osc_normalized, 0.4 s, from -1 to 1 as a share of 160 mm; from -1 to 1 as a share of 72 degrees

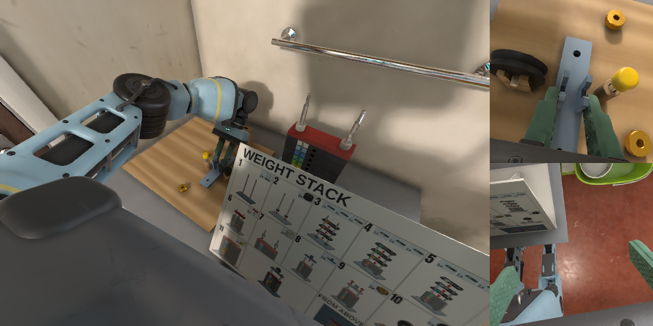R 280 -292 368, 0 0 -100, 0 -100 0, 110. L 517 303 54, -65 9 -76, 13 99 1, 26. Base. Head 27 48. Camera 174 36 514, 60 30 -74, 45 -89 0

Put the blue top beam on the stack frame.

[0.000, 0.000, 0.000, 0.000, 0.000, 0.000, -1.00, -0.002, 0.001, 0.303, 0.004, -0.006, 0.020, 1.00, 0.000, 0.000, 0.000, 0.000, 0.000]
